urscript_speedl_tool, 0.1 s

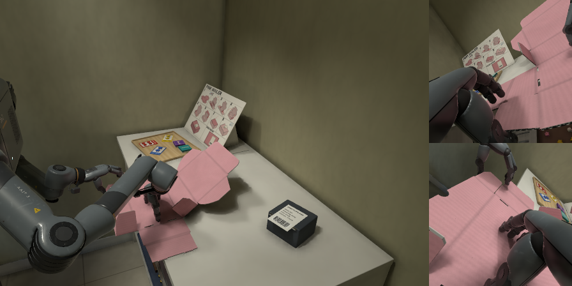R -197 664 858, 1 100 2, -44 -1 90, 95, tips 17 -6 123, 29 104 124, 6 105 124, -18 105 121. L -384 671 1013, 45 84 31, -58 54 -61, 61, tips 16 -8 123, 27 -85 125, 6 -85 125, -16 -85 121. Base. Camera 681, 1 42 91, 100 -3 0

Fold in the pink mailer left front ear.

speedl(in_tool([0.000, 0.000, 0.000, 0.00, 0.00, 0.00]), a=5) # right
rq_move(0) # right
set_thumb([0.000, 0.000, 0.000]) # right
set_index([0.000, 0.000, 0.000]) # right
set_middle([0.000, 0.000, 0.000]) # right
set_ring([0.000, 0.000, 0.000]) # right
speedl(in_tool([0.044, -0.054, -0.099, -0.07, 0.09, 0.06]), a=5) # left
rq_move(94) # left
set_thumb([0.000, 0.000, 0.000]) # left
set_index([0.000, 0.000, 0.000]) # left
set_middle([0.000, 0.000, 0.000]) # left
set_ring([0.000, 0.000, 0.000]) # left
set_base([0.000, 0.000, 0.00])
